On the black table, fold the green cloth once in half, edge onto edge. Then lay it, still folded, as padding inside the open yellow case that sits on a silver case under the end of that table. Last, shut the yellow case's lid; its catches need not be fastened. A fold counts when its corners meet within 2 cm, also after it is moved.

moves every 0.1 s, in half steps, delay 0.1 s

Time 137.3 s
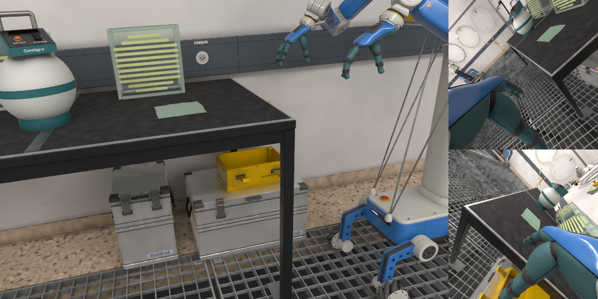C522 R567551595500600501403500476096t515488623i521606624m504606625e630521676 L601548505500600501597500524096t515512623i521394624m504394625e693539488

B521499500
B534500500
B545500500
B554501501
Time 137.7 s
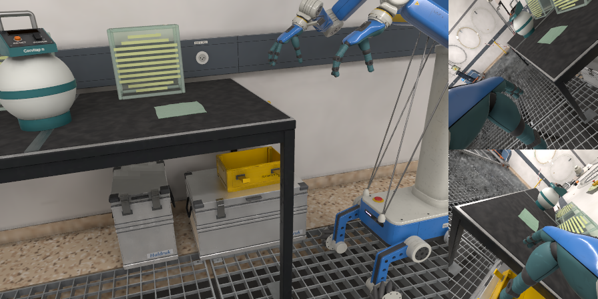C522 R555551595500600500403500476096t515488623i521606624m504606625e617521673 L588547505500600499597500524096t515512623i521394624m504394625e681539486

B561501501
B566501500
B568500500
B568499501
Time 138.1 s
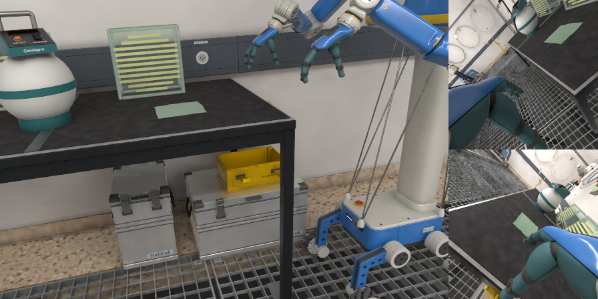C522 R529551587500600500403500476096t515488623i521606624m504606625e591521666 L562548496500600500597500524096t515512623i521394624m504394625e655539479

B564499501
B561499501
B553500500
B542500500
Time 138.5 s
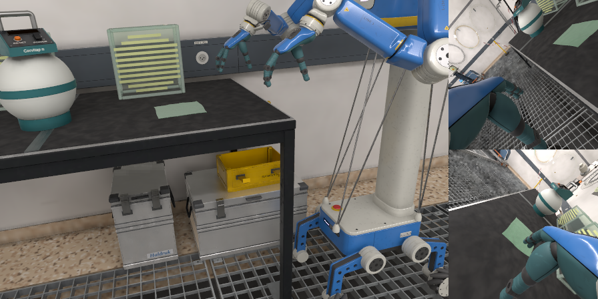C522 R503552581501600500403501475096t515488623i521606624m504606625e566521660 L537548491501600500597499525096t515512623i521394624m504394625e631539473

B532501500
B520500501
hold
hold
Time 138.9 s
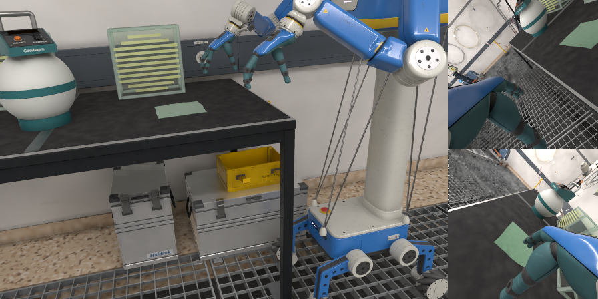C522 R494552578501600500403501475096t515488623i521606624m504606625e557521657 L528548488501600500597499525096t515512623i521394624m504394625e622539470

hold
hold
hold
hold
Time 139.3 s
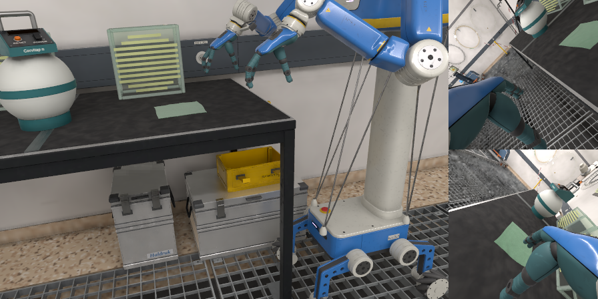C522 R495551579500600500403500475096t515488623i521606624m504606625e557521658 L530548488500600500597500525096t515512623i521394624m504394625e622539471

hold
hold
hold
hold
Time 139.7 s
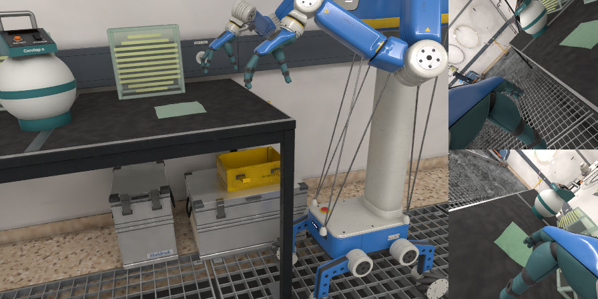C522 R495551579500600500403500475096t515488623i521606624m504606625e557521657 L529548488500600500597500525096t515512623i521394624m504394625e622539471

R500498500t500501500i500499500m500499500 L500498502t500499500i500501500m500501500
R494498501 L487498512t500496501i500502501
R486496504t501500500i500497501 L475498525t500497501i500503501m500504500
R477496507498498500500t500502501i500499501m500497500 L457498541502500502500
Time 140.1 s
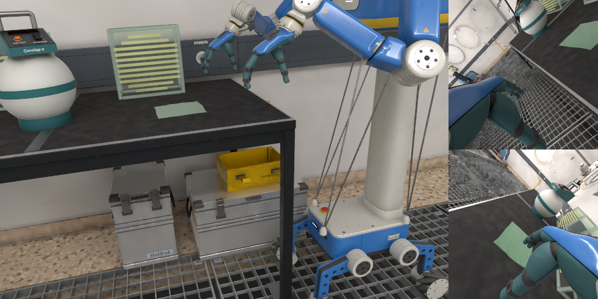C522 R494551579500600500403500475096t515489623i521604625m504606625e557520657 L527548490500600500597500525096t515509624i521396625m504395625e619539472

R469496508t500505501i500496501m500495500 L440496557t500496501i500505501m500505500
R459496509496498498500m500495500 L428496569504500502500t500495501i500503501m500501500
R453496510t500509502i500497501m500499500 L422496576t500486503i500508502m500503501
R445496513496498500500t500504500i500502499m500496500 L419498578504500502500t500497500i500503500m500505500
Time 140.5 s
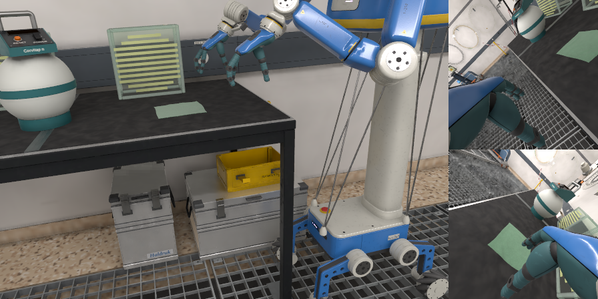C522 R485551580501600498403501474090t515494624i521597627m504601625e554519657 L512548504500600502597499525088t515503625i521401626m504399625e604539479

R441496513496498500500t500508500i500497498m500495500 L419498578i500507499e417482544
R437494514496498500500i500495499m500495500 L419498578504500502500i500499498m500504499e416470526
R437496514496498498500t500504499i500494498m500490500 L418498576504500503500t500495499i500505499m500505500e413458512
R437496512496498498500t500503499i500499499m500495500 L418500576t500498499m500505500e412446502
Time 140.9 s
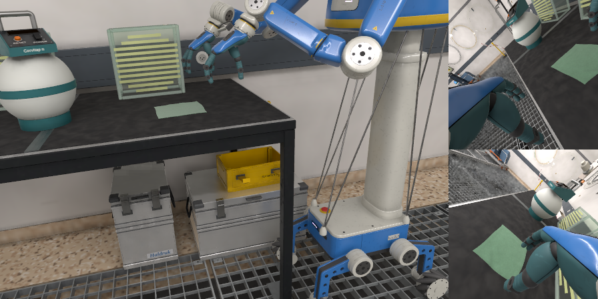C522 R472551583502600495404501472076t516502625i521592626m504594625e549516655 L495548520499600505597499525080t516501625i521406625m504405625e586533486

R439496511496498500500t500504500i500497500m500491500 L422502574504500502500t500493499i500505500m500505500e412436502
R441494511496498500500t499505500i500495500m500495500 L422502574504500502500t500497500i500505500m500505500e410428509
R441496513496498500500t499505500m500495500 L420502576506500503500t500495500i500505500m500505500e414426522
R447496512496498500500t500505500i500496500m500495500 L420502574t500495500i500505500m500505500e425436549
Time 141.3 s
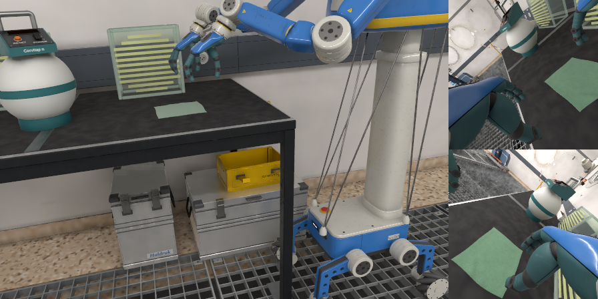C522 R459551586503600492404501471064t515507624i521587625m504586625e544513651 L478549536499600507597500525067t516495624i521414625m504412625e568519488

R453496510t500504500i500495500m500495500 L420502574504500503500i500505500m500505500e438444574
R463496506498498500500t500504500i500495500m500495500 L430502569504500502500t500495500i500505500m500505500e449450583
R470496506498498500500t500504500i500495500m500496500 L439502560504500502500t500495500i500505500m500505500e459450577
R480496504t500504500i500496500m500497500 L457500541t500495500m500505500e471458560
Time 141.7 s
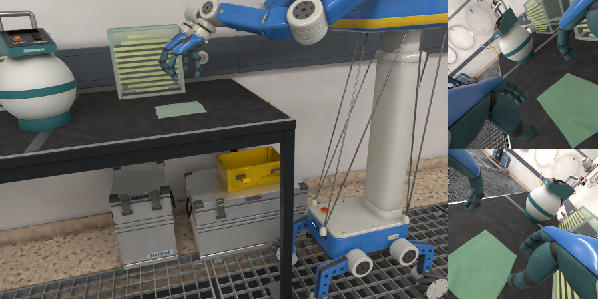C522 R450551588504599490405501470054t515512624i521581625m504580625e540510648 L462551550498600509597499525055t516489624i521420625m504418625e556508504

R486494502t500508500i500494500m500497500 L471498528t500496500e479462541
R496496498t501517498i500489499m500494499 L487498512502500502500t500493500i500505500
Rt500503500i500497500m500498500 Lt499498500i500501500
Rt500495500i500503500m500501500 Lt500493499i500505499m500503499
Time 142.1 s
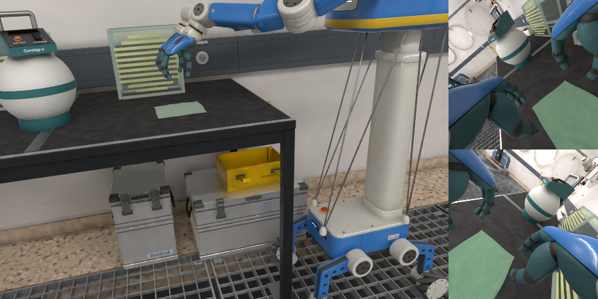C522 R448551588503599490405500469035t516524624i521573625m504575625e539510647 L458551554498600510597500525046t515483624i521424625m504421625e554503509

Lt500502500i500498500m500501500
Rm500502500 Lt500502500
hold
R504494500 L504494500
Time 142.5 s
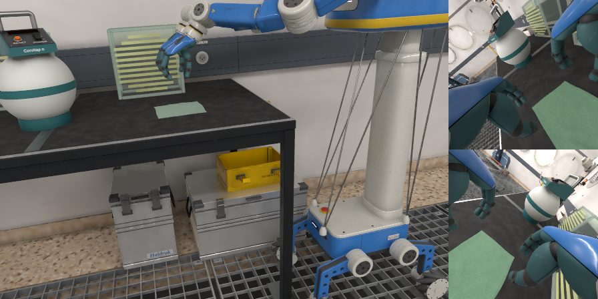C522 R448551588503599490405500469047t515516624i521578625m504578625e539510647 L458551554498599510597500525047t515484624i521422625m504422625e554503509

hold
L506494497
hold
hold
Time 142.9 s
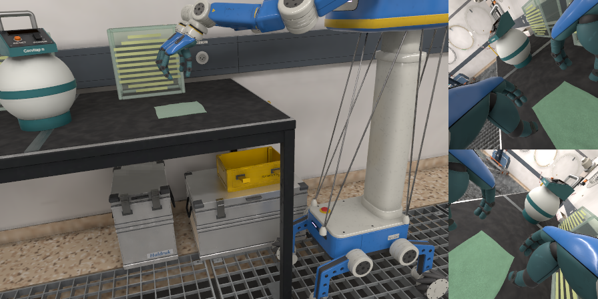C522 R448551588503599490405500469048t515515624i521578625m504578625e539510647 L458550554498599510597500525047t515484624i521422625m504422625e554504508

hold
R504498500 L502500498
R504510500e498514498 L502512498e498512504
R504528498e498532498 L504528500e498530502
R502546498e498546496 L504544500e498544504
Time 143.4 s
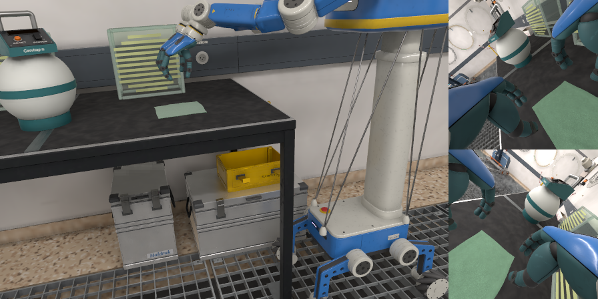C522 R448553588503599490405500469048t515515624i521578625m504578625e539513647 L458553554498599510597500525047t515484624i521422625m504422625e554507508

R500552498e500550496 L502552498e500546504
R502552498e500548496 L502552498e501546506
R504544498e500546498 L504544500e498544504
R504530500e498542500 L504530500e496540500
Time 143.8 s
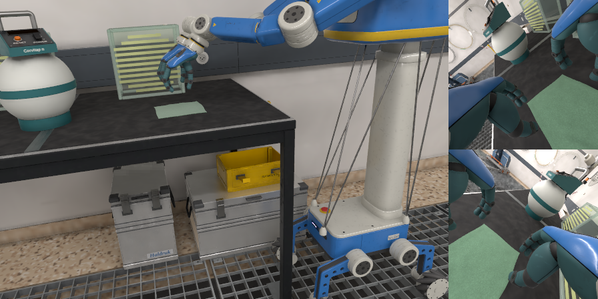C522 R448564588503599490405500469048t515515624i521578625m504578625e539523647 L458564554498599510597500525047t515484624i521422625m504422625e554517509

Re496526500 Le496524500
hold
R502494498
hold
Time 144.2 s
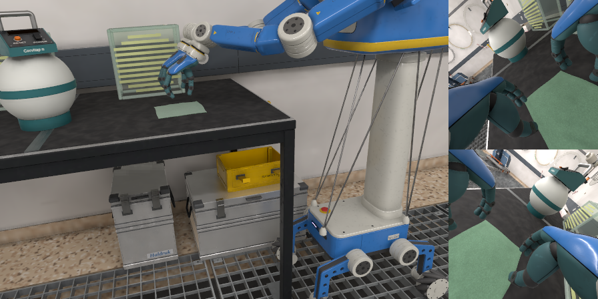C522 R448567588503599490405500470048t515515624i521578625m504578625e539526647 L458567554498599510597500525047t515484624i521422625m504422625e554520508

hold
hold
Re504516485
Re511532471
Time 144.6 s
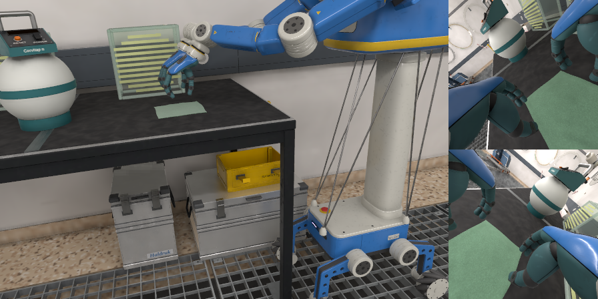C522 R448567588503599490405500469048t515515624i521578625m504578625e539527647 L458567554498599510597500525047t515484624i521422625m504422625e554520508

Re513542460
R504496498500500500500e513538456
Re513536456
R502498500
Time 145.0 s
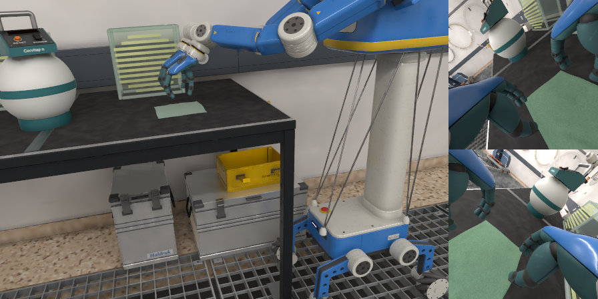C522 R448567588503599490405500469048t515515624i521578625m504578625e542535638 L458567554498599510597500525047t515484624i521422625m504422625e554520508

hold
hold
hold
hold
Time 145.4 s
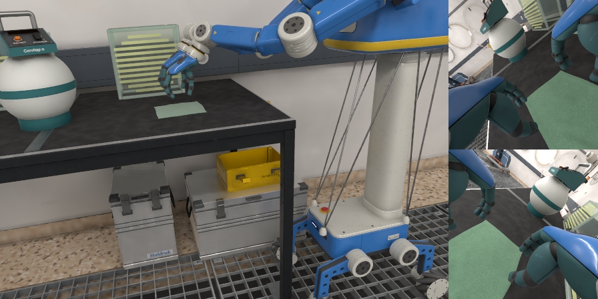C522 R448567588503599490405500470048t515515624i521578625m504578625e542536638 L458567554498599510597500525047t515484624i521422625m504422625e554520508

R504512498500500502500 L502516498500500502500
R504532498 L502534498e502502504
R504548498500500502500 L504550498500500502500e500502504
R502552498 L502550498e501500508
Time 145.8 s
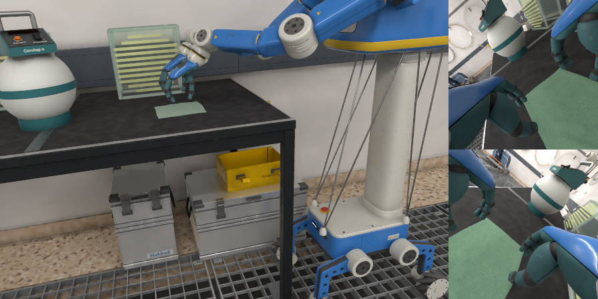C522 R448573588502599490405499469048t515515624i521578625m504578625e544538637 L458573554497599510597501525047t515484624i521422625m504422625e554521509

R502546498498500502500 L502546498500500502500e501500512
R502536498 L502536500e499492510
R504518500 L504518500
L504504498
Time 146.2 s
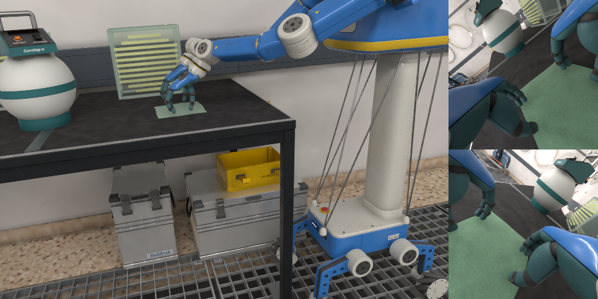C522 R448581588502599489405498469048t515515624i521578625m504578625e546540636 L458581554496599510597502525047t515484624i521422625m504422625e554520510

R502496498
R502496498
hold
R502500498 L504500500
R502506498 L504506500
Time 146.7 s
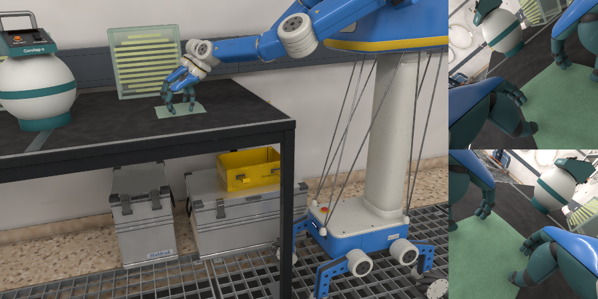C522 R448581588502599489405498469048t515515624i521578625m504578625e546540636 L458582554496599510597502525047t515484624i521422625m504422625e554520510

R504508498 L502508500
R504508498 L502508500
R502506498 L504508500
R502508498 Lm500499500
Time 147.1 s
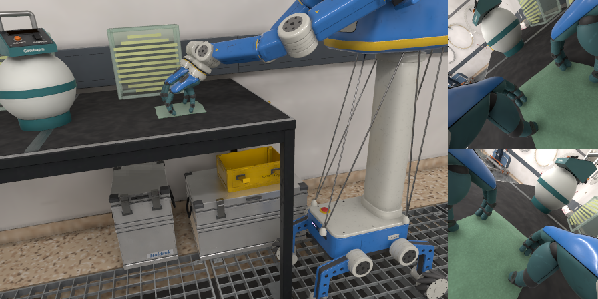C522 R448583588501599489405498469048t515515624i521578625m504578625e546540635 L458583554495599510597502525047t515484624i521422625m504422625e554520511

hold
Lt500502501m499499501
hold
R502508500m500501501
Rt500501500 Lt500501500
Rt501511499i500494499m500497499 Lt501490498i500507499m500503499
Rt501520497i500488498m500494499 Lt502480496i500513498m500507499
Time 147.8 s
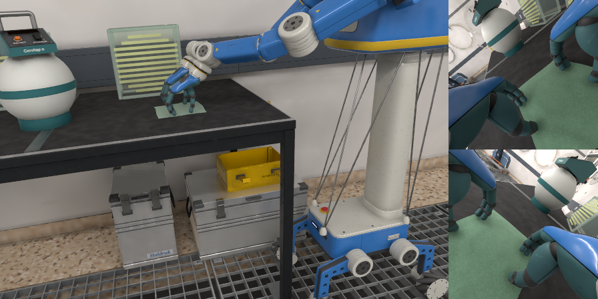C522 R448583587501599489405498469047t515516624i521578625m504578625e546540635 L458583555496599510597502525046t515483624i521422625m504422625e554520512

R502510500t502527494i500483497m500491498 Lt502474494i500517497m501509498
Rt501521495i500486498m500491499 Lt501480495i500513497m500509499
Rt501513496i500490498m500492499 Li500509498m500507500
R504506500t500502501i500497500m500495501 Lt500500501i500502500
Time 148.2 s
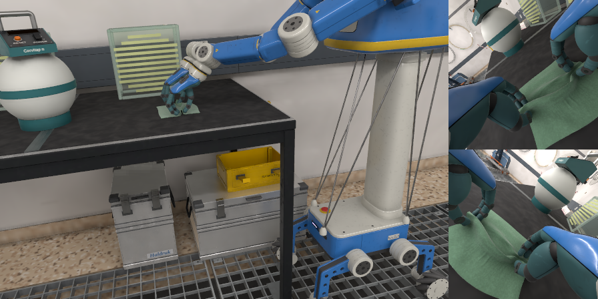C522 R448584587501599489405497469007t517542619i521560622m504568622e546540635 L458584554495599510597502525007t517458619i521440622m504432623e554521512

Rt499495503i500501501 L502504498t499506503i500498502
R504506500t499492504i500503502 L502506498t499508504i500497502m500500502
R504508500m500501503
Rt499494502 Lt499505502i500498501
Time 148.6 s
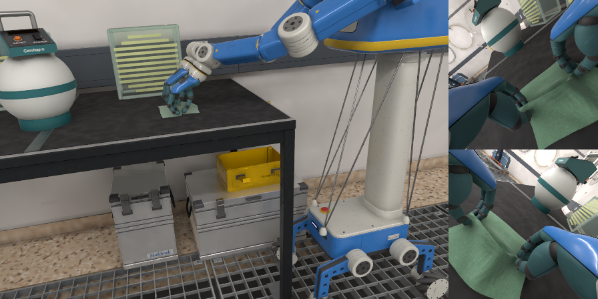C522 R448584587500599489405497469007t516540621i521561624m504563623e546540635 L458584554495599510597502525010t516462622i521439624m504436623e554520512

Rt499494502i500501501m500501502 L504508498m500499502
R502512500t499495502 Lt500504502
Rt499494502i500502501 Lt500505501i500498500
Rt499491502i500504501m500504502 Lt500508502i500496501m500497502
R504512500t499489502i500505500m500505501 L502510498t499510502i500495501m500496502
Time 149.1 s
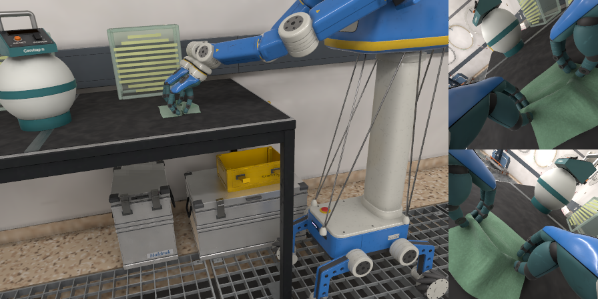C522 R448583587500599489405497470012t516536623i521564625m504563624e546540635 L458583554495599510597502525015t516466623i521436625m504436624e554520512

R504510500t499488502i500504500m500506501 Lt499509501m500495501
Rt499488502m499506502 L502510498t499509501m500495502
Rt499488502 Lt499509501m500495502
R502512502t499488502m499505502 L502508496t499508501m500495502
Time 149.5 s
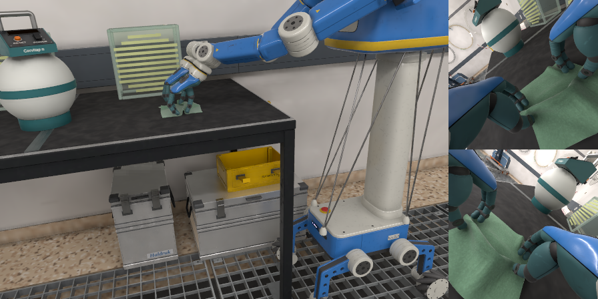C522 R448583587501599489405497469022t515530623i521567625m504566624e546540635 L458583555495599510597502525024t516472624i521432626m504434624e554520512

Rt500494501m500503501 Lt499504501i500501500m500497501
R500512502t501507499i500495499m500499500 Lt500491499i500507499m500501500
Rt501517496i500489497m500496499 Lt501480495i500513497m500505499
Rt502525492i500484495m500493498 Lt502473491i499516494m500508497
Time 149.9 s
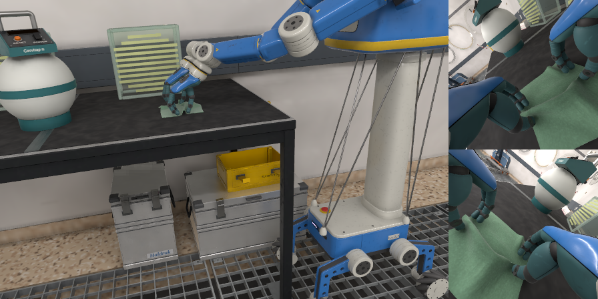C522 R448583587501599489405498469014t516534623i521562624m504564624e546540635 L458583555495599510597502525015t516466623i521439625m504435624e554520512

Rm500494498 Li499512495m500508498
Rt501512495i499492497m500496499 Li500508497
Rm500497500 L504504498t502489496
Ri499491497 L504506498t502488496i500510497m500502501
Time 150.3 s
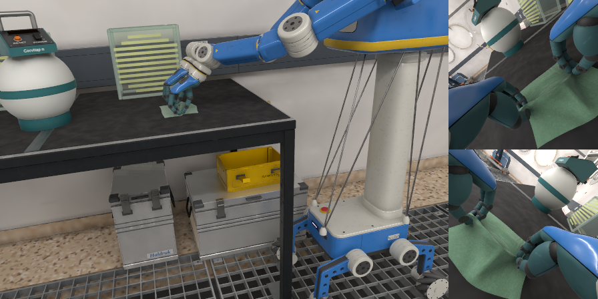C522 R448584587501599489405497469000t516544620i520558623m504558622e546540635 L458584554495599510597502525000t516456620i521443623m504442622e554520512

R504508500t501510496 Lt501489496
Rt501508497i500492498m500499501 Lt501492497i499509497
Rt501505499i500494499 L504508498t500495499i499507498m500501501
Rt500503500i500496500m500500502 Lt500499500i499504499m500499501
Rt501505499i500494499m500499501 Lt500498500i499505499m500500502
R502512502t502514495i500489496m500496500 Lt501490496i499510496m500503500
Rt502515493i500488495m500495499 Lt502485493i499513495m500504499
Rt502516493i499487495 Lt502484493i499514495m500504499
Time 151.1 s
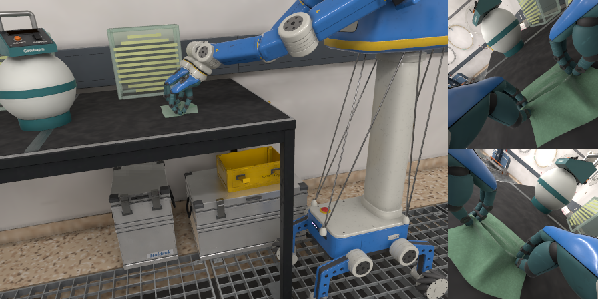C522 R448583587500599489405497469000t517544622i521557624m504555623e546540635 L458584555495599510597502525000t516457621i520443624m504444622e554520512

Rt501517493 L502510496
R502510502i499486495m501496499 Lm500504499
Rt502517492 Lt502483493i500515494
R502512502t502517492i499485494m500495499 Lm500504499
Rt501518492i499485494
Lm500504499
R502510502 Lt502483492
R502502502502502496500t502519491i499484493m501495498 L502502496502498498500i499516494
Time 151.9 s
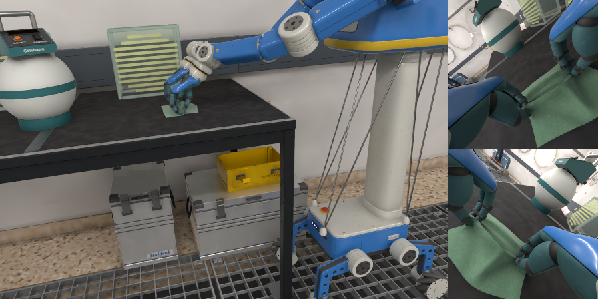C522 R448583587500599489405497469000t516545622i522556625m504553623e546540635 L458583555495599510597502525000t516457622i521443625m504446623e554520512

R502494502501502494500 L502492496503498496500m501504499
R502480502501500494500i498485494 L502480496t502482492e490484485
R502468502500500496500 L502468496502500498500m500505498
R504464500500500498500t502516492 L504462498i498516493m500505498
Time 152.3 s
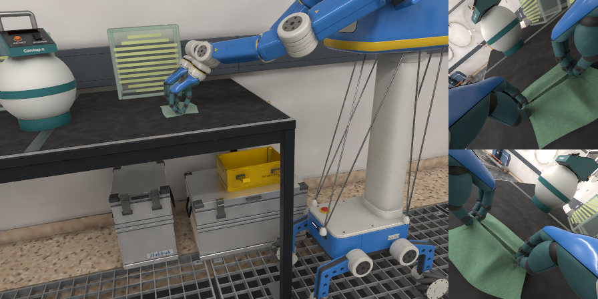C522 R448581588504599490405501470000t516547621i522553624m504554624e545539635 L457582554497599511597500526000t516457622i522443625m505446623e553518509

R504466498 L506466499t502481492
R502478498m500494497 L506478497i499517493
R502490500 L504490498
hold
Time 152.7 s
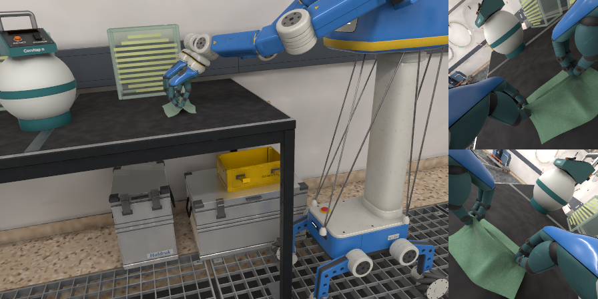C522 R448576588505599489405501470000t516547621i522554624m504554624e544538636 L458576554497599512597500526000t516456622i522443625m504447623e553518507

Lt501481491m500505498
hold
R502492498 L504494498
R504478498 L504480500
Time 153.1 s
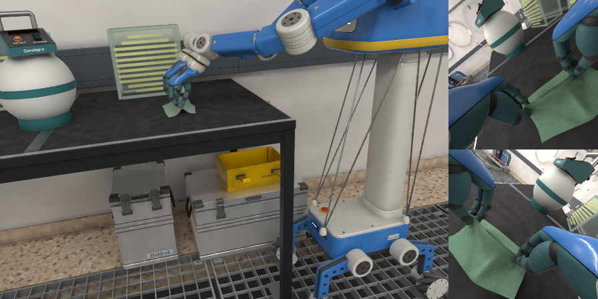C522 R448576588505599489405501470000t516547621i522554624m504554624e544538636 L458576554497599512597500526000t517456622i523443625m504449623e553518507

R508462499498500500500 L508462501
R523446503 L523446505
R541440509498500502500 L542440511
R566444516 L567446518
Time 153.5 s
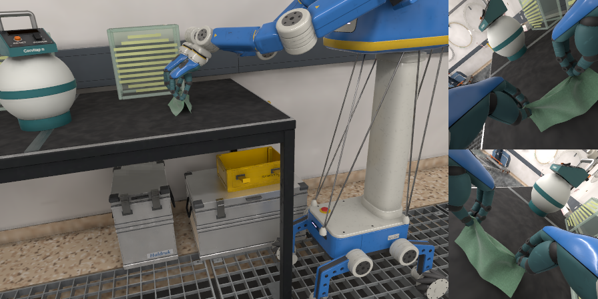C522 R452567588504599488405500470000t516547621i522554624m504554624e545538640 L462567556497599512597500526000t517456622i523443625m504449623e553518502

R585458522 L587458524e513518460
R596472525500500496500 L598472527502500498500e516522466
R598484527501500494500 L600484526501500494500e517524476
R596496527503500492500 L596498525503500492500e518528486
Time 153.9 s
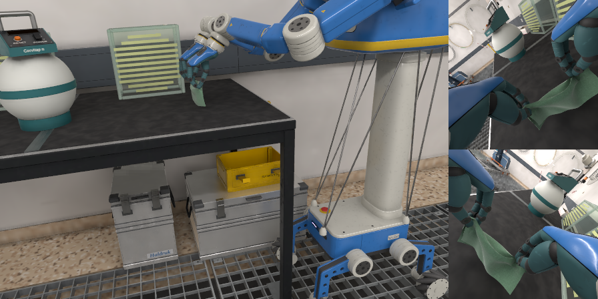C522 R470561594505599488405501470000t516547621i522554624m504554624e556542650 L480561561498599512597499526000t517456622i523443625m504449623e556522494

R587506524503500490500 L587506524503500490500e517526494
R564520517504500483500 L564520517504500483500
R535532508506500479500 L535532510505500477500
R504542500507500477500 L502542500507500477500
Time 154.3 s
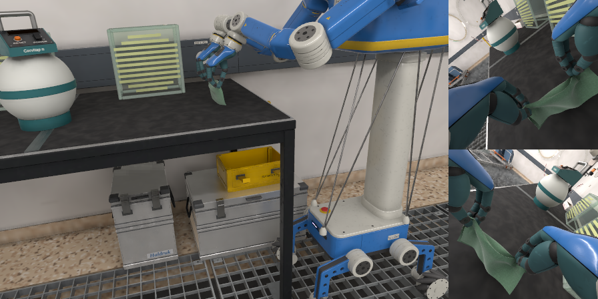C522 R484565598515599491405511470000t516547621i522554624m504554624e563544655 L494565565508599515596488526000t517456622i523443625m504449623e559527494

R479548492507498477500 L479548492507500477500i497518493
R462546486506498483500 L462546486504500483500
R456542483503500490500 L454542485503500490500t501480491
R454536485 L454536485i497518492
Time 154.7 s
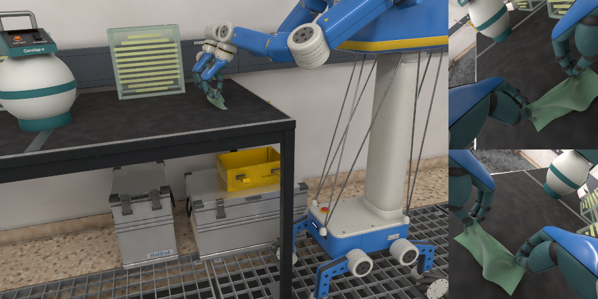C522 R478575596527596495408525471000t516547621i522554624m504554624e556542649 L487575563521596518593475525000t517456623i523443626m504449623e558527499

R456530487500500502500 L456528485500500502500m501504498
R460522487499500506500 L460522487499500506500i498519492
R464516486 L464516486499500506500
R469510490499500506500 L469510490499500506500
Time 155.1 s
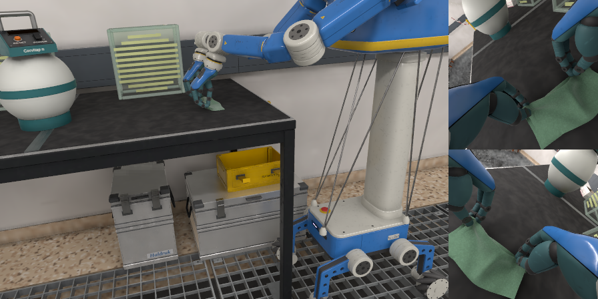C522 R469581593526596494407523470000t516547621i522554624m504554624e551541643 L478581561520596518594476525000t517456623i523443626m504449623e557525503

R473506491i498487494m501494498 L473506491499500506500m500504498
R485502494t501508496i498492496m501498499 L485502494t500488494i496512494m500500499
Rt500494501i499503500m500505501 Lt499503499i497501498m500493501
Rt499484503i500510501m500510501 Lt498513502i498493500m500488502
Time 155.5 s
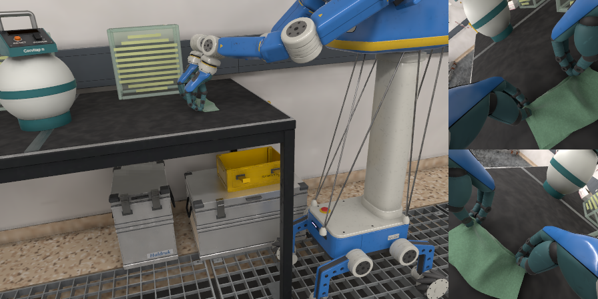C522 R465582592524597494407521470000t516546621i521555624m504554624e549540641 L474582560517597518594479525000t516456622i522443625m504447623e556523505

Rt499482503i500509501m500511501 Lt499516502i499492500m500488502
Rm500507501 Lt499514502i500492500m500491501
Rt500494501 Lt500506500i500497500m500497500
Lt500501500
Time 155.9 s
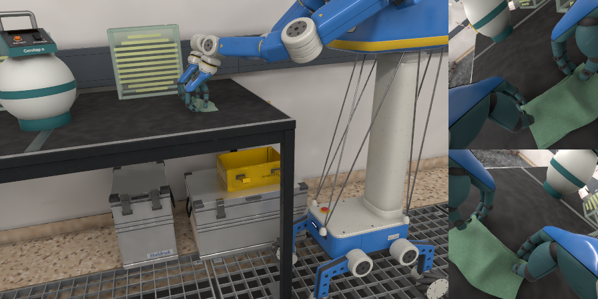C522 R465582592524597494407521470020t515529624i521564625m504565625e549540641 L474582560517597517594479525022t515472624i521435625m504435625e556523505

R502496500500500502500 Lm500501500
R502488500499500506500m500499500 L502488498499500506500
R502480498497500510500 L502480498497500510500t500499500
R498480496496500517500 L498480496496500515500
